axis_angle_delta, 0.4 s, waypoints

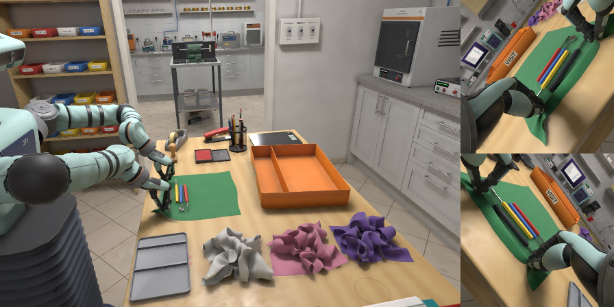R 507 -79 927, 0 -1 -100, 98 18 0, 0, tips 12 35 105, 17 43 106, 2 39 106. L 507 89 926, 0 0 -100, -98 18 0, 0, tips 11 -38 104, 18 -37 104, 3 -39 105. Base. Camera 625 -868 1448, 11 90 -41, 99 -13 -3

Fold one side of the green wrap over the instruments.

right position: 0.9 0.0 1.3; rotation: 0.04 1.00 0.01 2.4; thumb: 0.3 2.6 -1.3; index: -0.2 -1.8 -0.9; middle: 0.3 -1.0 -0.5
left position: 0.8 0.0 1.3; rotation: 0.06 0.98 0.18 2.1; thumb: 0.5 -2.4 -1.2; index: -0.3 1.4 -0.8; middle: 0.2 0.9 -0.5
base: 0.0 0.0 0.0
